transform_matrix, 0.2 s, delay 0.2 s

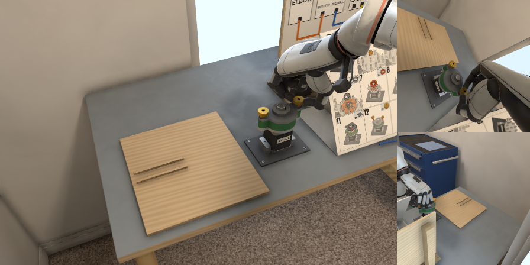R 551 -207 123, 8 -24 -97, 94 35 -1, 6, tips 24 46 153, 26 86 155, 9 62 101, -14 57 90, -30 56 81. Camera 107 315 635, 65 -35 -67, -53 -85 -7
matrix: -0.343 0.936 0.084 0.551 0.904 0.353 -0.243 -0.207 -0.256 -0.008 -0.967 0.123; gripper: 0.006; thumb: 0.024 0.046 0.153; index: 0.026 0.086 0.155; middle: 0.009 0.062 0.101; ring: -0.014 0.057 0.090; little: -0.030 0.056 0.081

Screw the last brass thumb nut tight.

matrix: 0.024 1.000 -0.006 0.548 0.963 -0.024 -0.268 -0.207 -0.268 0.001 -0.963 0.124; gripper: 0.000; thumb: 0.026 0.057 0.150; index: 0.027 0.076 0.151; middle: 0.009 0.062 0.094; ring: -0.014 0.058 0.084; little: -0.030 0.058 0.076
